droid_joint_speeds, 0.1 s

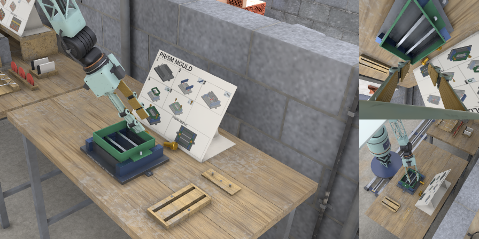R joints 21 32 125 58 -17 -25, 729 -352 145, 39 -41 -83, 82 57 10, 67. Torso joints 138. Base. Camera -119 -1275 912, 64 56 -52, 68 -73 5

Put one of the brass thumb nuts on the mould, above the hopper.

[0.21, 0.03, -0.22, -0.76, 0.56, 0.04, 0.64, 0.000, 0.000, 0.000, 0.00]
